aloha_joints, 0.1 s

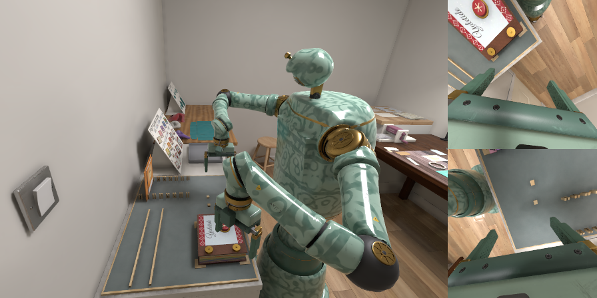R joints 99 35 -101 121 115 -96 26, 387 -113 953, 1 0 -100, 100 0 1, 110. L joints 53 64 -37 122 135 -141 -40, 397 334 997, 0 0 -100, -62 79 1, 110. Torso joints 327. Base. Camera 504 763 1462, -13 -90 -42, -99 13 5
[0.922, 1.119, -0.641, 2.126, 2.354, -2.456, -0.697, 1.00, 1.731, 0.606, -1.762, 2.113, 2.007, -1.683, 0.453, 1.00, 0.327, 0.000, 0.000, 0.000]

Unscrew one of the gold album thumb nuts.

[0.897, 1.057, -0.657, 2.127, 2.301, -2.464, -1.110, 1.00, 1.730, 0.604, -1.764, 2.112, 2.006, -1.682, 0.457, 1.00, 0.328, 0.000, 0.000, 0.000]
